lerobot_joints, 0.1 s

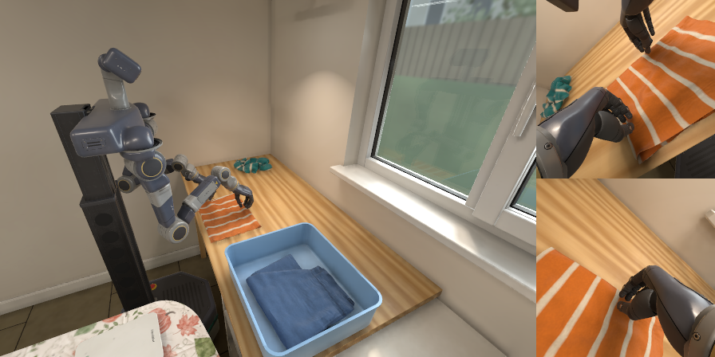R joints -21 12 -6 102 -11 -81 23, 460 -44 843, -4 3 -100, 100 7 -4, 6, tips 15 36 125, 21 57 125, 4 58 125, -13 58 122, -28 60 109. L joints -15 -22 -15 130 -18 -75 23, 311 95 843, -4 -3 -100, -100 7 3, 7, tips 15 -36 124, 21 -57 126, 4 -58 125, -12 -58 122, -28 -60 109. Torso joints 592. Base. Camera 139 -1055 1542, 37 81 -46, 91 -41 0
{"right_j1.pos": -21.0, "right_j2.pos": 11.5, "right_j3.pos": -6.2, "right_j4.pos": 102.4, "right_j5.pos": -10.6, "right_j6.pos": -80.7, "right_j7.pos": 22.7, "right_grip.pos": 7, "right_thumb_x.pos": 15.3, "right_thumb_y.pos": 35.9, "right_thumb_z.pos": 124.7, "right_index_x.pos": 20.7, "right_index_y.pos": 57.0, "right_index_z.pos": 125.2, "right_middle_x.pos": 4.2, "right_middle_y.pos": 57.6, "right_middle_z.pos": 125.5, "right_ring_x.pos": -12.9, "right_ring_y.pos": 58.1, "right_ring_z.pos": 121.9, "right_little_x.pos": -27.9, "right_little_y.pos": 59.8, "right_little_z.pos": 109.0, "left_j1.pos": -14.5, "left_j2.pos": -22.1, "left_j3.pos": -15.2, "left_j4.pos": 129.5, "left_j5.pos": -17.8, "left_j6.pos": -74.8, "left_j7.pos": 23.1, "left_grip.pos": 7, "left_thumb_x.pos": 15.3, "left_thumb_y.pos": -35.8, "left_thumb_z.pos": 124.4, "left_index_x.pos": 21.0, "left_index_y.pos": -57.3, "left_index_z.pos": 125.8, "left_middle_x.pos": 3.6, "left_middle_y.pos": -57.5, "left_middle_z.pos": 125.3, "left_ring_x.pos": -12.5, "left_ring_y.pos": -58.3, "left_ring_z.pos": 122.0, "left_little_x.pos": -27.5, "left_little_y.pos": -60.3, "left_little_z.pos": 108.9, "t1.pos": 592.5, "forward.pos": 0.0, "left.pos": 0.0, "turn_left.pos": 0.0}

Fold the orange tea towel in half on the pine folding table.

{"right_j1.pos": -21.0, "right_j2.pos": 11.3, "right_j3.pos": -6.2, "right_j4.pos": 102.5, "right_j5.pos": -10.6, "right_j6.pos": -80.6, "right_j7.pos": 22.7, "right_grip.pos": 7, "right_thumb_x.pos": 15.5, "right_thumb_y.pos": 36.5, "right_thumb_z.pos": 124.4, "right_index_x.pos": 20.6, "right_index_y.pos": 57.0, "right_index_z.pos": 125.7, "right_middle_x.pos": 4.3, "right_middle_y.pos": 57.8, "right_middle_z.pos": 125.5, "right_ring_x.pos": -12.9, "right_ring_y.pos": 58.2, "right_ring_z.pos": 121.9, "right_little_x.pos": -27.9, "right_little_y.pos": 59.4, "right_little_z.pos": 109.0, "left_j1.pos": -14.5, "left_j2.pos": -22.1, "left_j3.pos": -15.2, "left_j4.pos": 129.5, "left_j5.pos": -17.8, "left_j6.pos": -74.9, "left_j7.pos": 23.1, "left_grip.pos": 6, "left_thumb_x.pos": 15.1, "left_thumb_y.pos": -36.4, "left_thumb_z.pos": 124.6, "left_index_x.pos": 21.0, "left_index_y.pos": -57.3, "left_index_z.pos": 125.8, "left_middle_x.pos": 3.5, "left_middle_y.pos": -58.0, "left_middle_z.pos": 125.4, "left_ring_x.pos": -12.5, "left_ring_y.pos": -58.4, "left_ring_z.pos": 122.1, "left_little_x.pos": -27.5, "left_little_y.pos": -60.3, "left_little_z.pos": 108.9, "t1.pos": 592.5, "forward.pos": 0.1, "left.pos": 0.2, "turn_left.pos": 0.0}
